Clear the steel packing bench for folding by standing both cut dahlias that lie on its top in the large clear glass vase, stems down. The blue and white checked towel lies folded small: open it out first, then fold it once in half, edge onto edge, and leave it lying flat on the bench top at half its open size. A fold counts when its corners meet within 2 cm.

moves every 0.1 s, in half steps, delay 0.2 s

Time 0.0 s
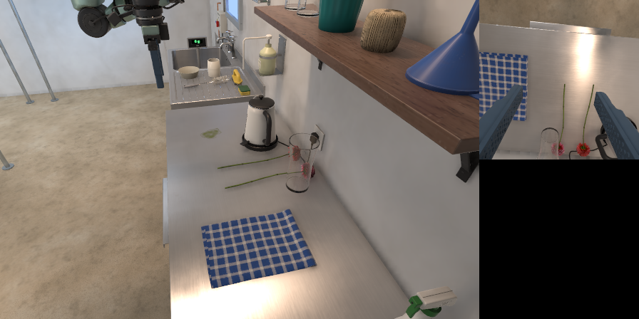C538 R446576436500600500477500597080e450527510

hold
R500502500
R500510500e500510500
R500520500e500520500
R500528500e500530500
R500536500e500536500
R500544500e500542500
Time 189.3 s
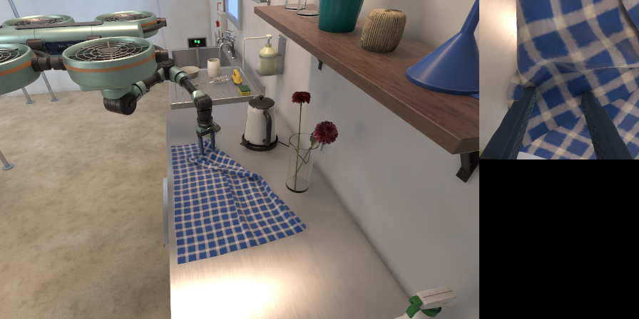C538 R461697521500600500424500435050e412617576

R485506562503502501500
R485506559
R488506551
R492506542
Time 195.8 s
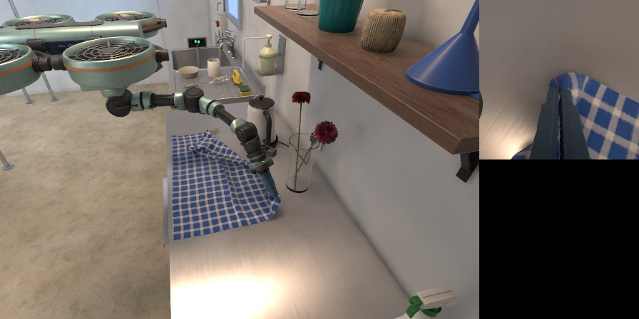C538 R531682432540581458423505436002e454627513

R404460497520526507500
R401468492518526508500
R398478487519526510500
R399490480521528509500
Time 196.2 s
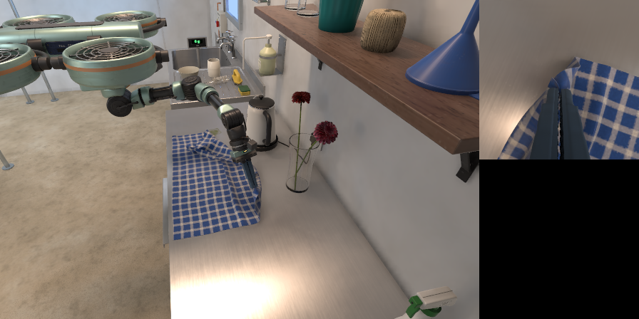C538 R511672432529588463412509452002e452617519

R399502472520528507500
R402512466518526508500
R406518461518524508500
R411524457518524508500
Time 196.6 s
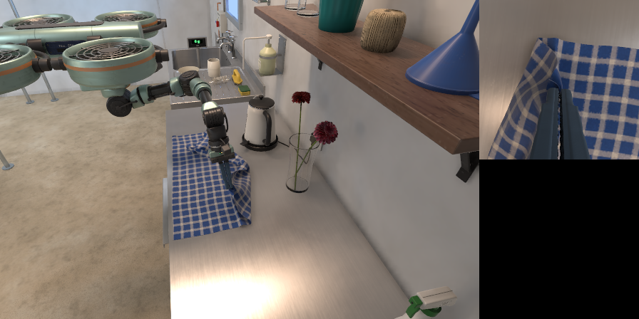C538 R489671427517594472404510473002e451610517

R414530455517526506500
R418536453517526506500
R423542454517524506500
R437542458516522507500
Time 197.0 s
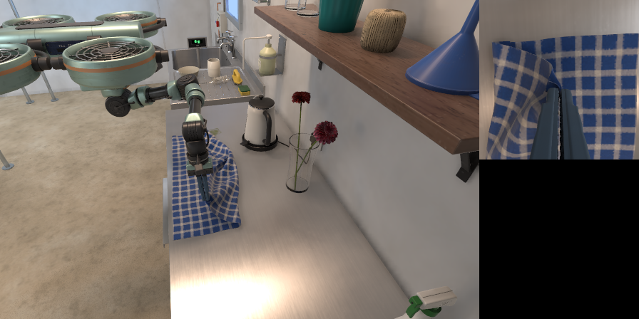C538 R469676418508598483401507492002e451610505

R451540463515518505500
R464536470511514503500
R472532475508512502500
R473530476506512503500
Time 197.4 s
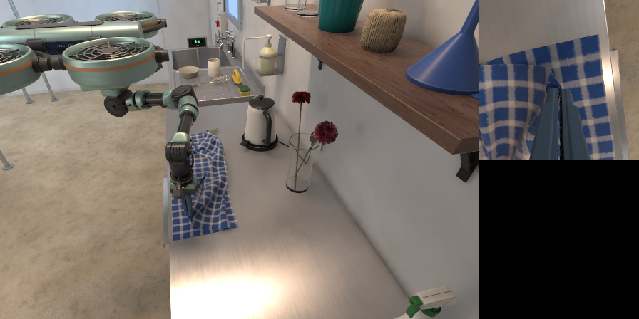C538 R456685409502600495400503508002e450614489

R476528479505510501500
R486518487504506500500
hold
hold
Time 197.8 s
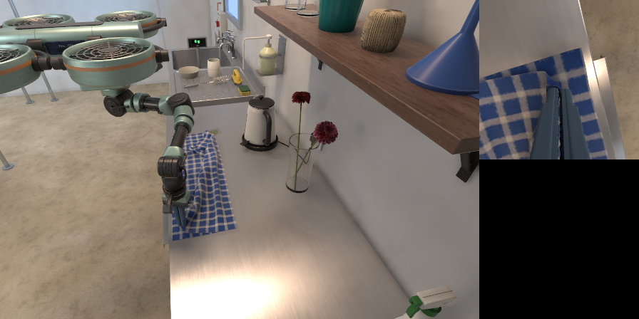C538 R451692404500600500401500516002e447618480

hold
hold
hold
R495506491500496500500
R491514484500492500500
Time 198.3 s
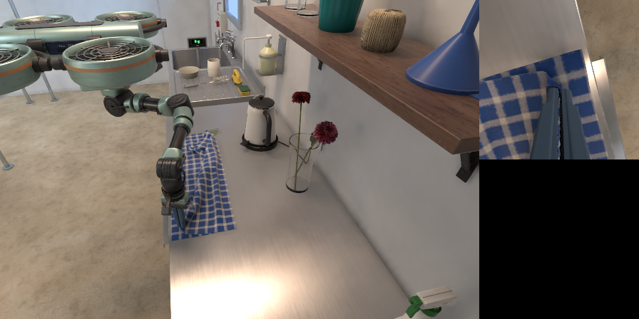C538 R451692404501600500401501516002e447618479

R489518481500488500500
R490516483498488501500
R492508491
hold
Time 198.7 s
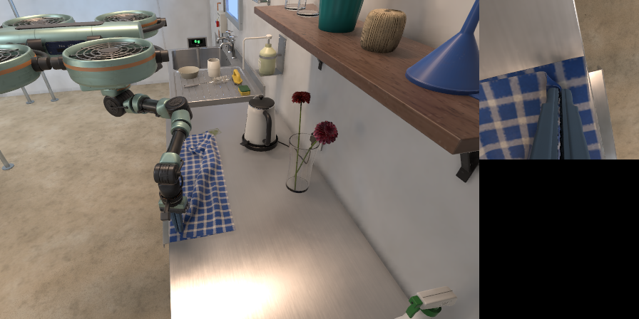C538 R449695401500600500400500510002e446620476

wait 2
R500502500
R500502500500500500510
R497506499500500500508
R493508500500500500513
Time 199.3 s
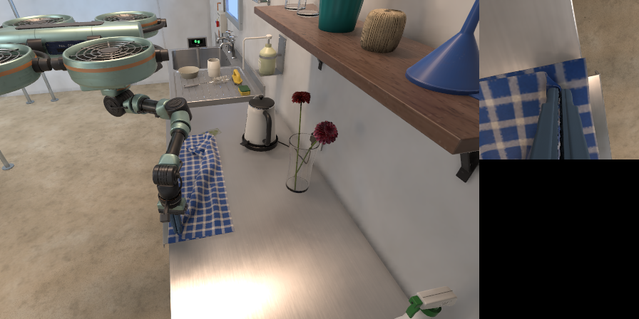C538 R448695400500600500400500508002e445620475

R488504500
R487500501
R478496499
R469490499500500500511
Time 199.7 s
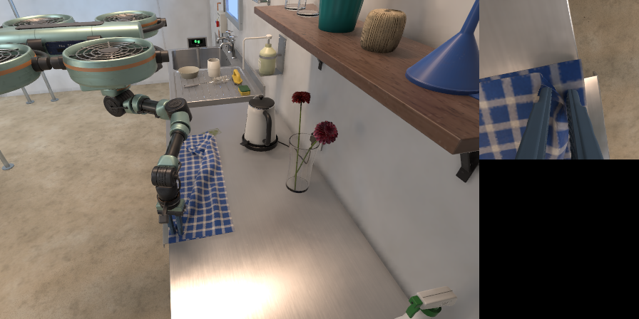C538 R447696400500600500400500508016e445621475

R477464500
R493438500500500500510
R512430505501498502500
R527436507501494502507
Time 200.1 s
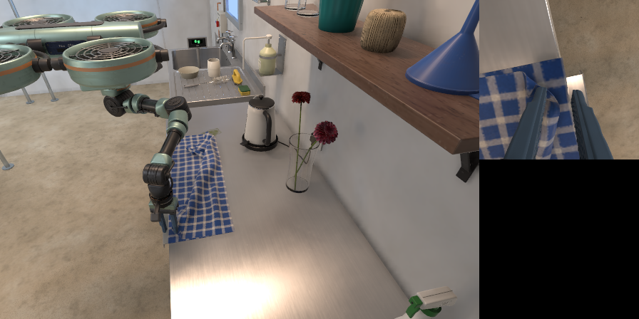C538 R442693400501600500400501508027e445618475

R535452510500492500500
R537466509500494500500
R524482505
R508494502
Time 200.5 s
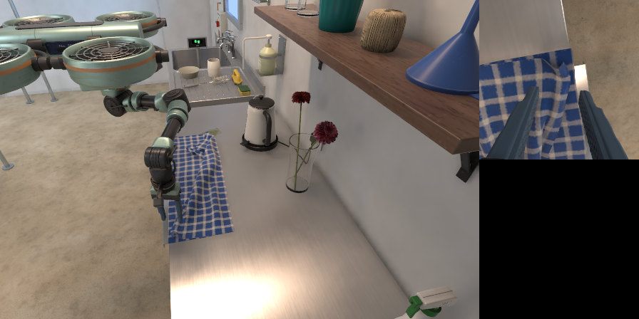C538 R447679401500600500400500504044e445612477

hold
R500500500
R503500501500498500500
R514504504500490500500
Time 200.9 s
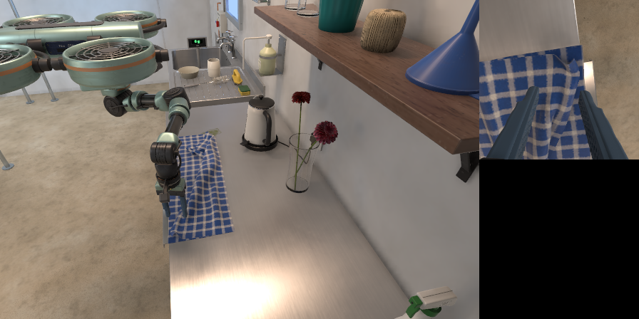C538 R450677402500600500400500503044e445611477

R528508509500480500500
R543512515500474500500
R549512518500470500497
R549514518500468500500
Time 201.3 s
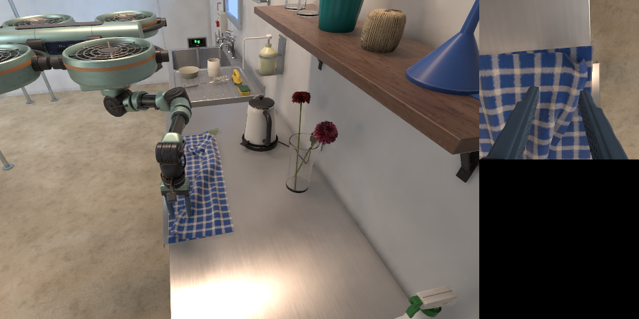C538 R454678403500600500400500493044e445612478

R549514518502468499500
R549512518502468499500
R549512518499468498500
R551514517499468498500
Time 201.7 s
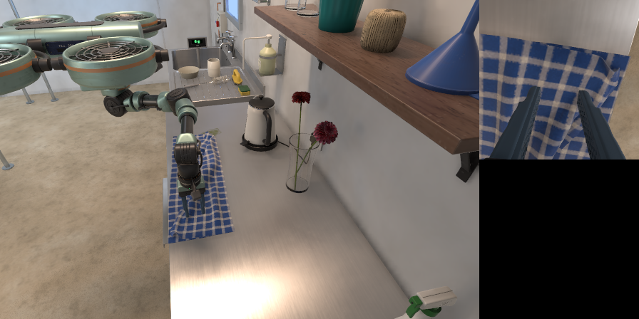C538 R465681407500600500405500469041e447614480

R551514517500468500500
R548514516500468500500
R547516517500468500500
R536528514500476500500
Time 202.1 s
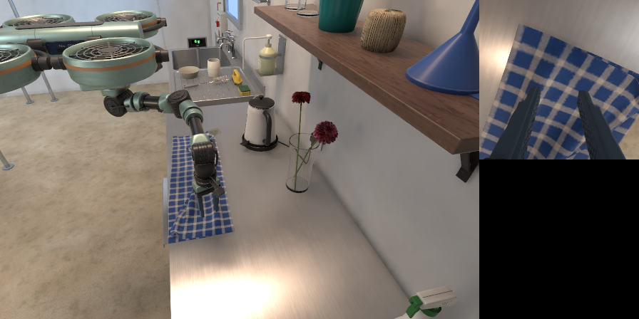C538 R476684411500600500415500447041e447616481

R523542508500486500500
R510532501499494498500
hold
hold
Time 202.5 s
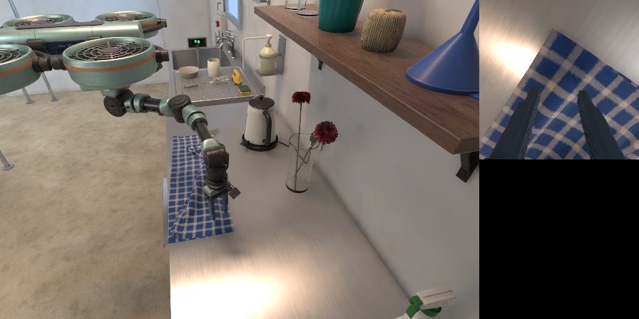C538 R483691414499600500425500434041e448620480

hold
hold
hold
R500516500
R500534500
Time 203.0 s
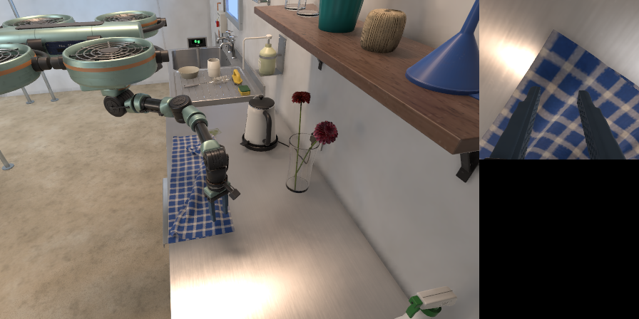C538 R483691414500600500425500434041e448621480

R500536500
R500526500
R500512500
R500504500500500500497
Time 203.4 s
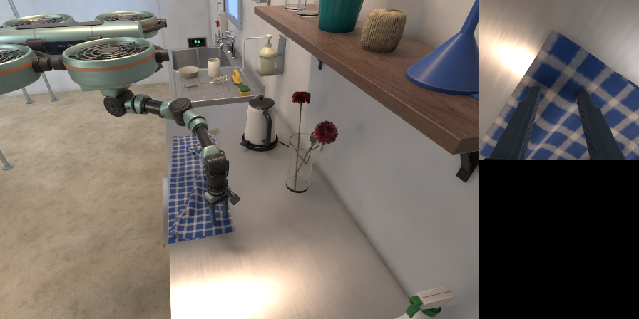C538 R483697414500600500425500434041e448623480

hold
hold
R500504500500500500496
R500504500500500500508
R500504500500500500503
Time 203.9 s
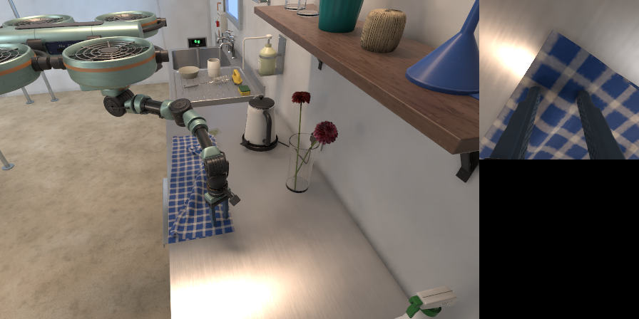C538 R483697414500600500425500434037e448624480

hold
hold
R507504489499500498500
R516504475495498496500
R522504467492498493500
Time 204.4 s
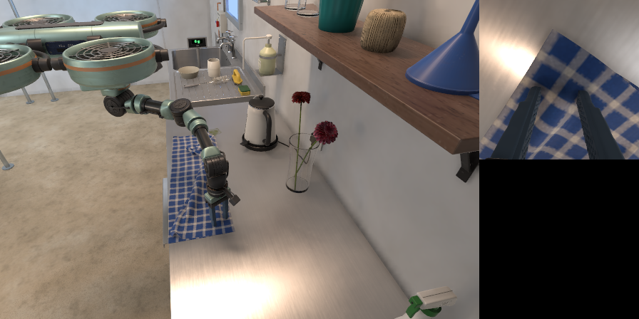C538 R483697414501600499425500434040e448624480

R526504460490500490500
R529504454486500487500
R531502450482500485500
R534502446481500483500
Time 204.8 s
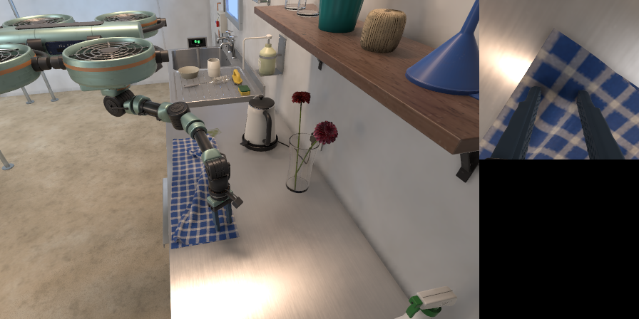C538 R487697407505600494425500434040e446625475

R537504444480500481500
R537504444477498481500
R537504444476498479500
R535504445476500479500
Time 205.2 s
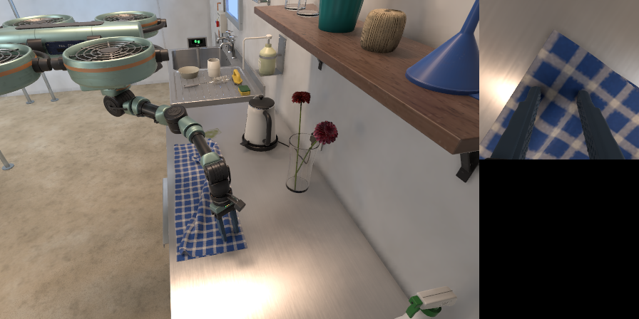C538 R494697396517597481425500434040e444627471

R532504447476500479500
R531504453476500479500
R528504456479500480500
R523504464481500483500
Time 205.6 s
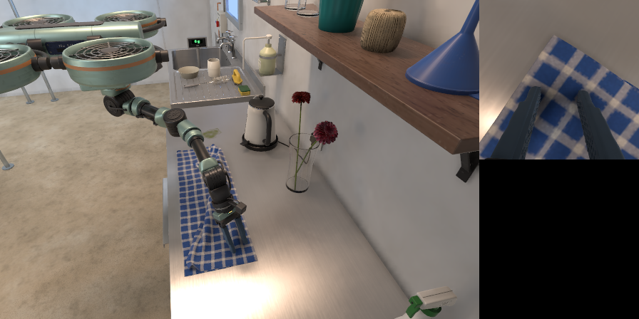C538 R502697385532588465426500433040e443629470

R517500469485500486500
R510476485491498492500
R500448500496500498500
R489426518504506502500
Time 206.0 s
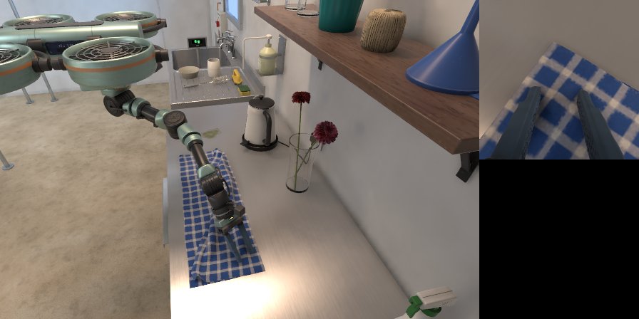C538 R507696377542578454426500433040e443632470

R479422528511510507500
R472436539519516510500
R467454547523522512500
R464460550524524514500
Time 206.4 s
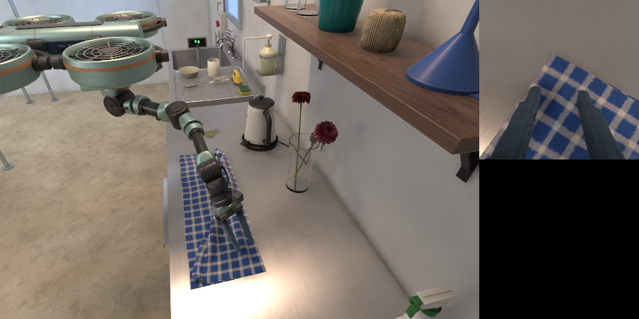C538 R505682379540579454424501435040e446623476

R463462551525524516503
R463462551527522515500
R465462552527522515500
R465462552525524516500
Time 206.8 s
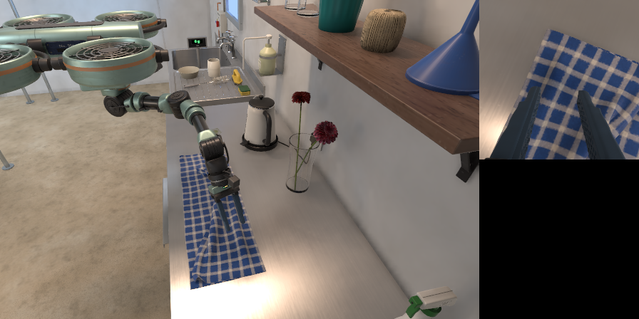C538 R497672390525590464414503450043e447615480

R465462552524522514500
R468466546523520512500
R474472535518516511500
R486486520510508506500
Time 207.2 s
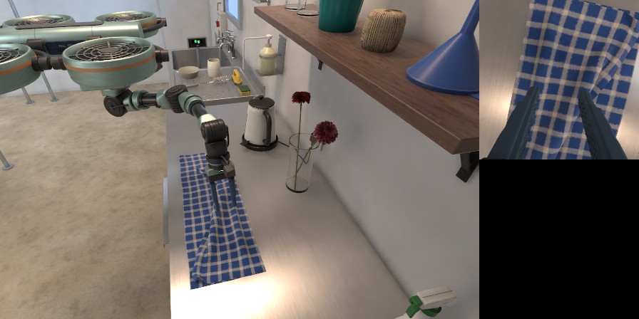C538 R489664402510597479406502466043e446610480

hold
R501500502
R500500500
R498502504
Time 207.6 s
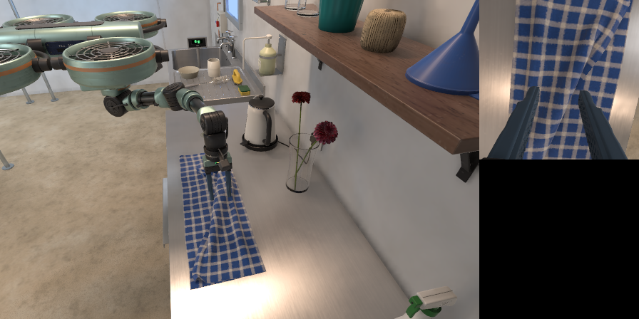C538 R486660407504599486404500473043e445608479

R491506528501494502500
R482512557504484502500
R473516578504478502500
R467518588504476502500
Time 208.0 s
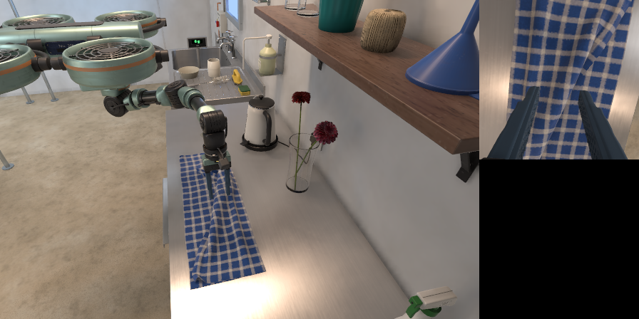C538 R484661411504599487405500470043e446607483

R466520593505476504500
R466520593505476504500
R466520593505476504500e499500591
R465520592505476504500e496508585
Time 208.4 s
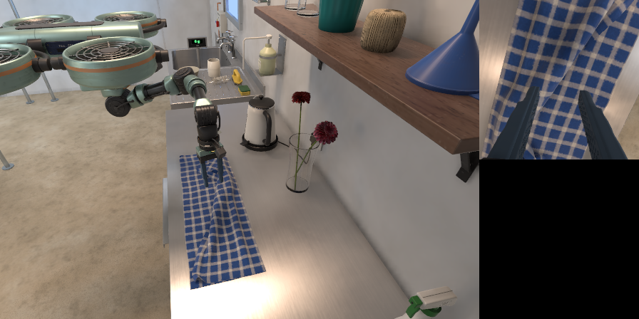C538 R477665430504600491412499453043e450603504

R467518591505476504500
R467518592505476504500
R466520593506476506500e478506579
R465520592506476506500e478522579
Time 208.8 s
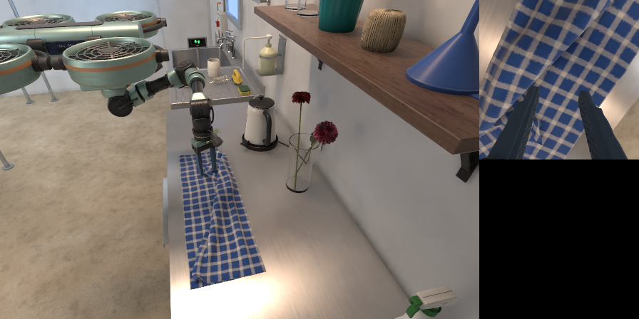C538 R470669450503600494422499437043e448603524

R467520591506474503500e472516576
R470522584506476503500
R477534561504484502500
R488544535501492502500
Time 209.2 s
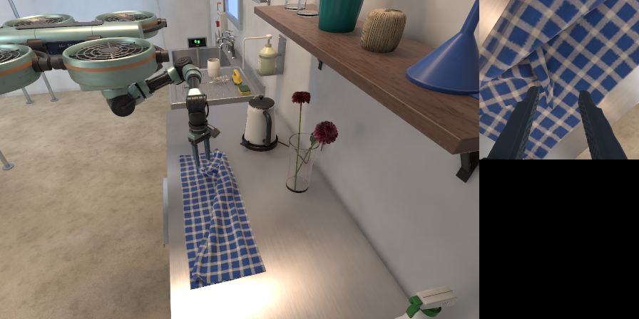C538 R463674471501600499436500424043e442605542

R495530515501496502500
hold
R500500500
hold
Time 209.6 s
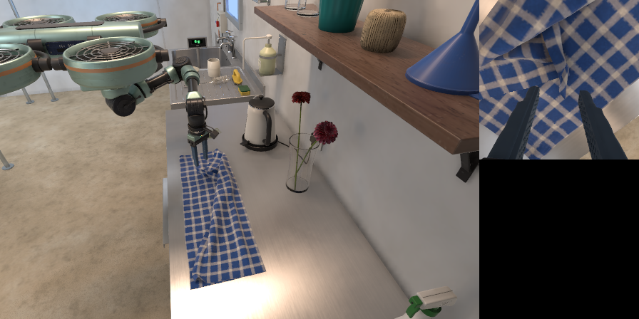C538 R460680478500600500440500420043e438607550

R500502500
R496510500500490500500
R488518500500480500500
R486522499500476500500
R486528499500476500500
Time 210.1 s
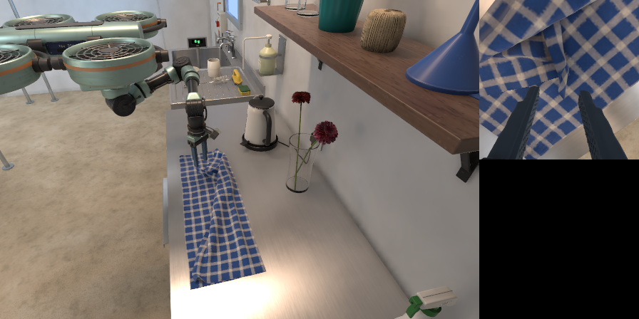C538 R459682478500600500445500417043e439608549

R488534500500482500500
R494538501500492500500
R500540500500498500500
R500536500
